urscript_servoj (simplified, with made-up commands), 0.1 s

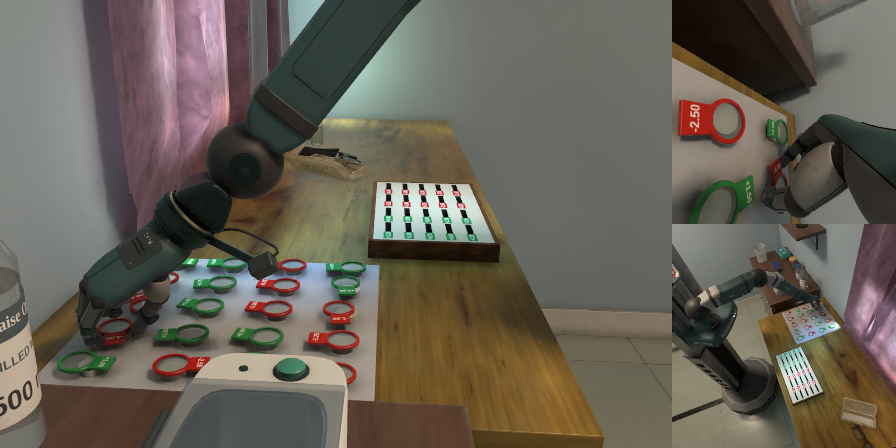R joints -41 79 62 -7 -42, 622 476 22, 47 -13 -88, 28 96 1, 17, tips 15 24 124, 15 69 126, 6 43 74. Torso joints 714. Base. Camera 85 833 354, 54 -77 -33, -82 -58 0
servoj([-0.7187, 1.3862, 1.0761, -0.1273, -0.7333])
rq_move(209)
set_thumb([0.015, 0.024, 0.124])
set_index([0.015, 0.069, 0.126])
set_middle([0.006, 0.043, 0.074])
set_torso([0.714])
set_base([0.000, 0.000, 0.0000])

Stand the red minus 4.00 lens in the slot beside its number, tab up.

servoj([-0.7277, 1.3778, 1.2107, -0.3981, -0.9794])
rq_move(207)
set_thumb([0.015, 0.023, 0.125])
set_index([0.015, 0.070, 0.126])
